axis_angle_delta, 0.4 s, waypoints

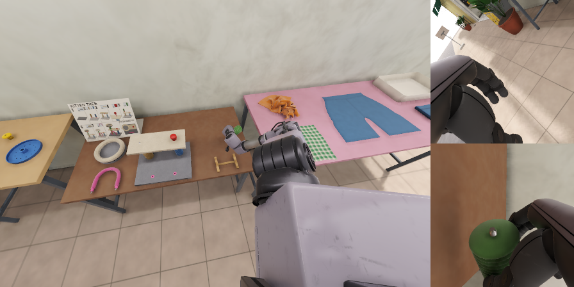R 115 -726 809, -47 -53 -71, 75 -66 0, 49, tips 15 15 124, 23 78 125, 5 79 125, -12 43 56, -28 40 51. L 469 390 918, 15 19 -97, -99 4 -15, 54, tips 16 -12 124, 24 -81 126, 5 -81 125, -11 -40 66, -27 -37 59. Base. Head -84 56. Camera 168 -71 1641, 6 -56 -83, -99 -11 0

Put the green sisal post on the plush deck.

right position: 0.0 0.2 1.3; rotation: -0.51 0.80 -0.31 0.1; gripper: 3.6; thumb: 0.4 4.0 -1.2; index: -0.2 -2.2 -0.5; middle: 0.0 -2.1 -0.6; ring: 0.0 0.0 0.0; little: 0.0 0.0 0.0
left position: 0.0 0.0 0.0; thumb: 0.0 0.1 0.0; index: 0.0 -0.1 0.0; middle: 0.0 0.0 0.0; ring: 0.0 0.0 0.0; little: 0.0 0.0 0.0
base: 0.0 0.0 0.0
head: 0.1 0.0
